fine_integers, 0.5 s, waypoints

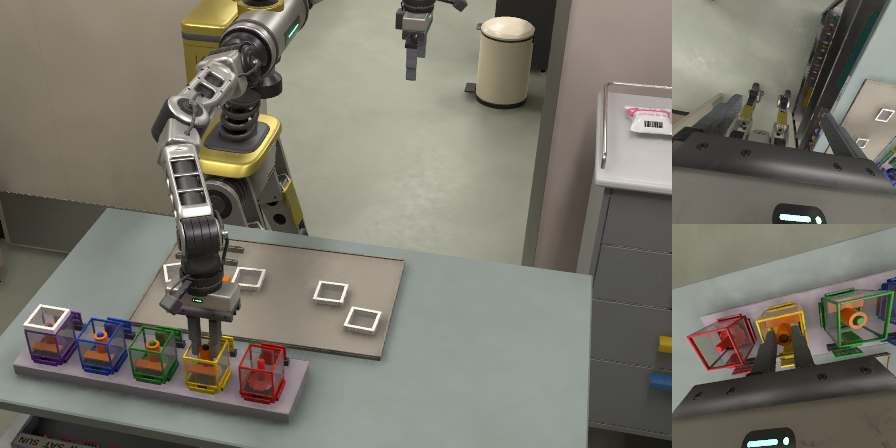R 185 -797 99, 0 -11 -99, -100 0 0, 21. L 400 -53 307, 0 0 -100, 0 -100 0, 110. Base. Camera 676 -1867 1123, -20 80 -56, 97 24 0
18537,-79664,9895,21688,-21633,1240,2103,39955,-5276,30684,-31411,-6,-11,11000,0,0,0

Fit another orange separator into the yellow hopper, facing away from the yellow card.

18537,-79664,8695,21689,-21620,1250,1517,40022,-5265,30645,-31408,-16,-12,11000,-66,0,0
